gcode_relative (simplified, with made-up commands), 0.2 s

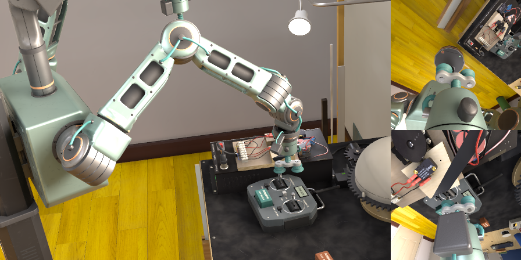R 572 -328 898, -1 0 -100, 80 -60 0, 40. L 459 -2 1230, 0 0 -100, 0 -100 0, 40. Camera -208 -1548 1925, 34 79 -52, 88 -45 -11

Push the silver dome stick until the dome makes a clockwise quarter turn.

T1 G91 G1 X-0.8 Y-0.7 Z3.1
T2 G91 G1 X0.0 Y-0.3 Z0.0
